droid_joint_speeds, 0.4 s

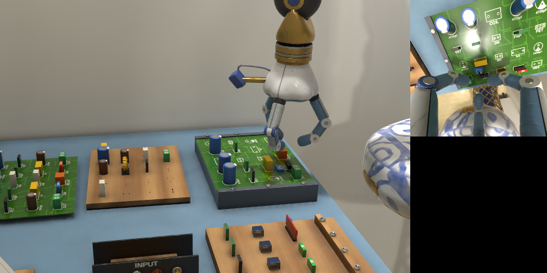R joints -44 16 -51 137 23 34 106, 362 -16 79, 1 0 -100, -65 -76 -1, 36, tips 0 -26 132, 22 13 133, -22 13 132. Torso joints 480. Base. Camera 604 848 455, -11 -92 -38, -99 11 1

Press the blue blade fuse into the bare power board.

[0.29, 0.22, 0.30, 0.05, 0.36, -0.21, -0.33, 0.74, 0.000, 0.000, 0.000, 0.000, 0.000, 0.000, 0.000, 0.000, 0.000, 0.000, 0.000, 0.000, 0.000]
